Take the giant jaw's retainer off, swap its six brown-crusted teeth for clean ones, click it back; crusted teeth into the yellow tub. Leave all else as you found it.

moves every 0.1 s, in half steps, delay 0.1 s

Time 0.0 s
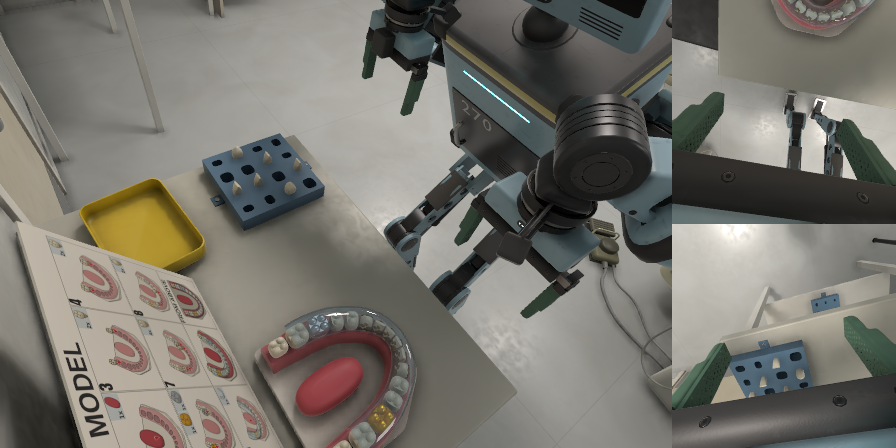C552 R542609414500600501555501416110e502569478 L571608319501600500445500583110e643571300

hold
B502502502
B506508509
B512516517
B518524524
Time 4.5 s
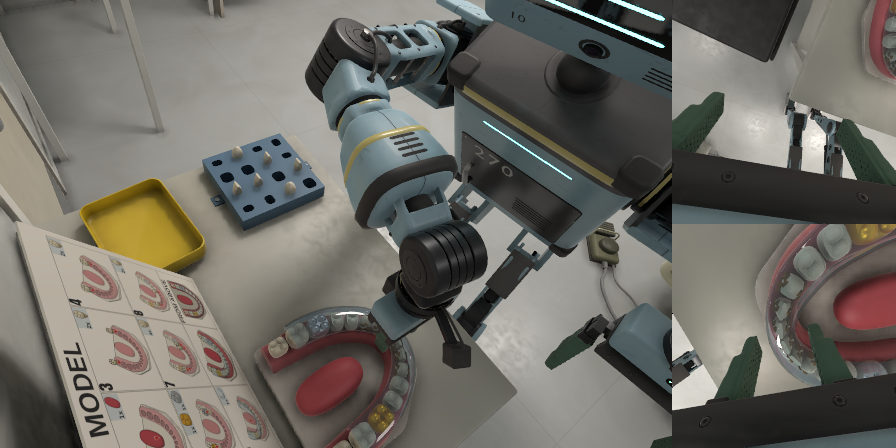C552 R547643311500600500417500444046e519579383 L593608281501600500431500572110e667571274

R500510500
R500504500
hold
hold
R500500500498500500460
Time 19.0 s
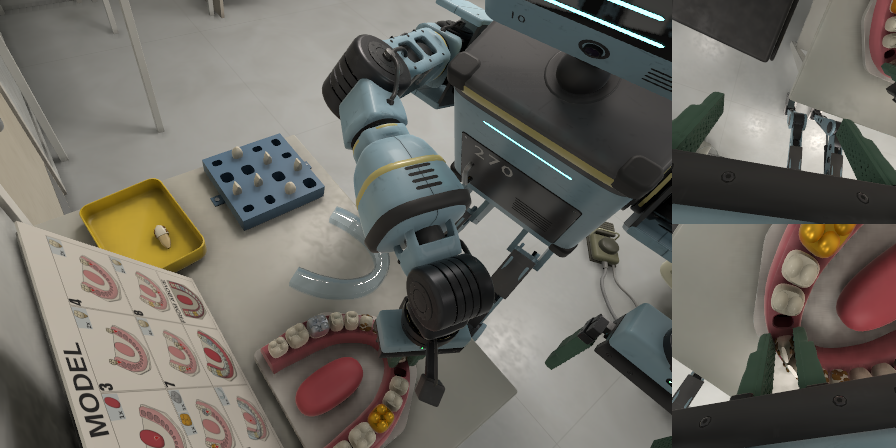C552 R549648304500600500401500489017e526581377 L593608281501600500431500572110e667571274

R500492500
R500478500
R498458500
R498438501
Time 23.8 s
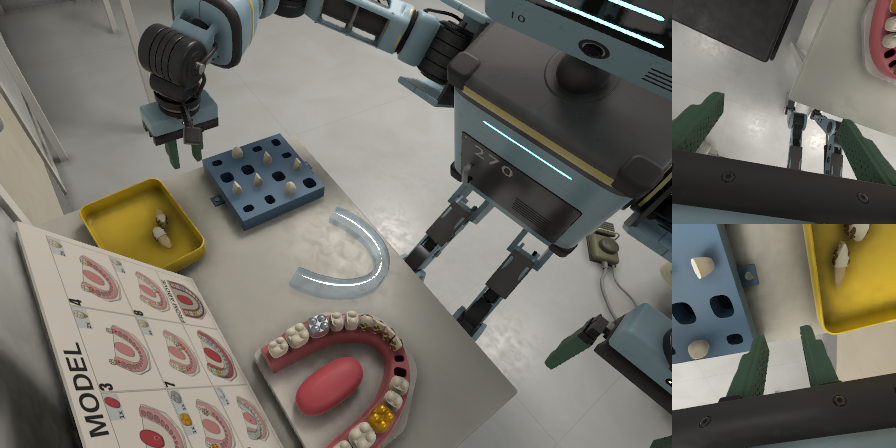C552 R454639390491600503422495438032e492583455 L593608281501600500431500572110e667571274

R575516582496508489500
R568514576496508491500
R558510565496508493500
R542506547
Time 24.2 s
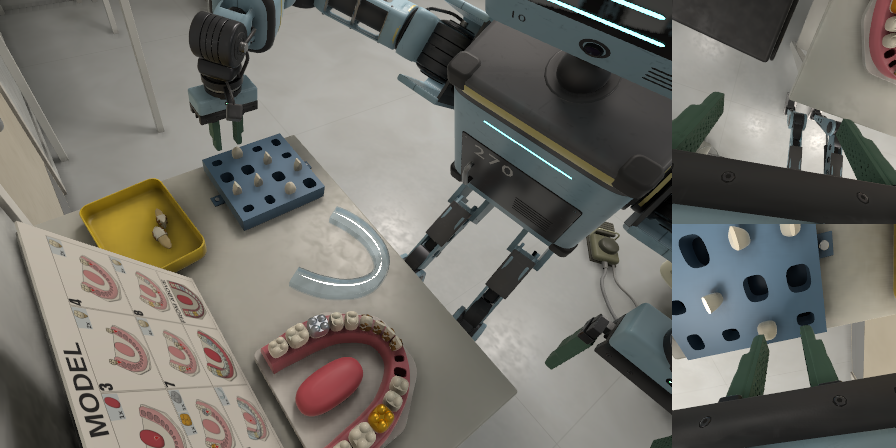C552 R470642407498600500418498442032e497588477 L593608281501600500431500572110e667571274

R518502521501502496500
R503500503
hold
hold
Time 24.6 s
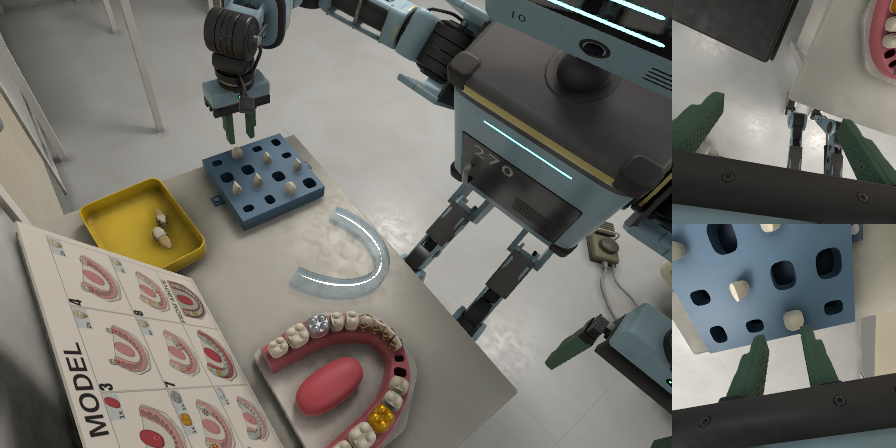C552 R473642411500600500417500444032e500591484 L593608281501600500431500572110e667570274

R491506494
R483514486500498500500
R486518489
R495518495
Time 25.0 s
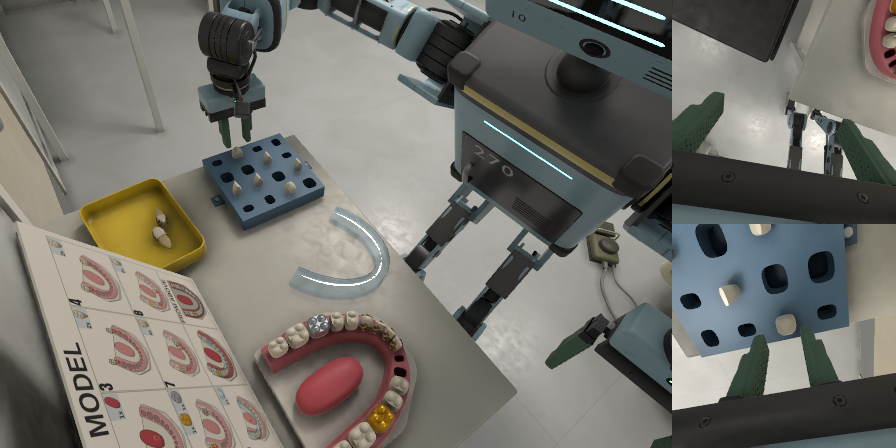C552 R471644409500600500418500443032e499591482 L593608281501600500431500572110e667570274

R500524500
R501528502
R500526502
R500520500
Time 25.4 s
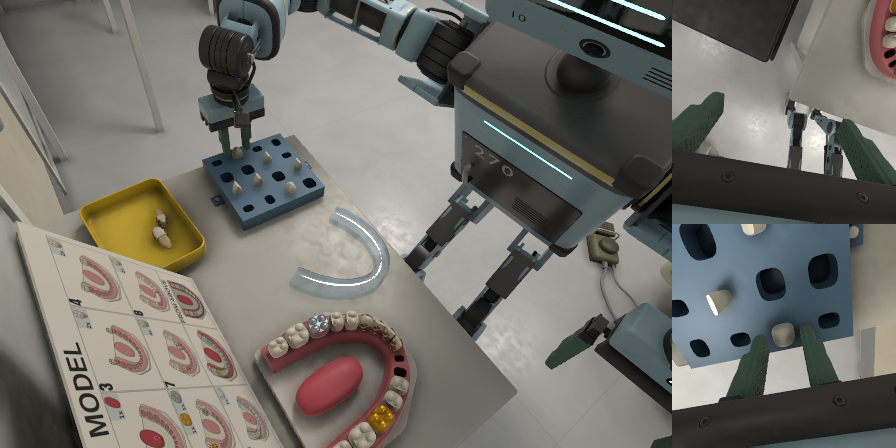C552 R471649409500600500418500443032e499592481 L593608281501600500431500572110e667570274

hold
R500502500
R500500500
hold
R500500500500500500468
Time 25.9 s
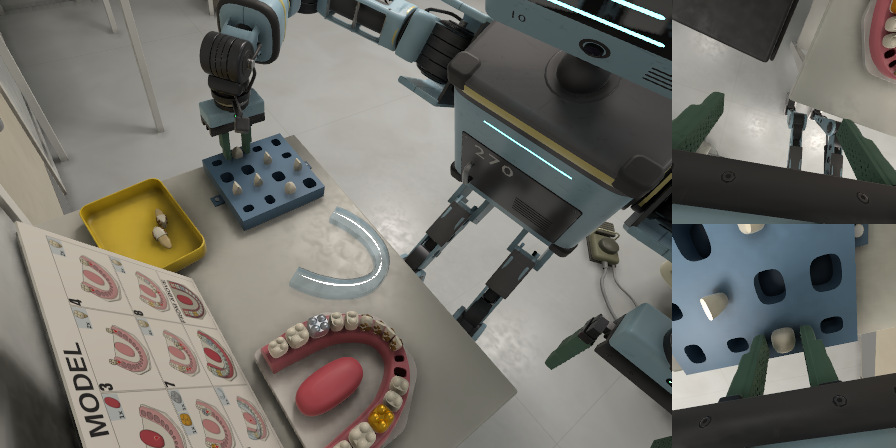C552 R471651409500600500418500443032e499593482 L593608281501600500431500572110e667570274

hold
hold
hold
R500498500
R500486500
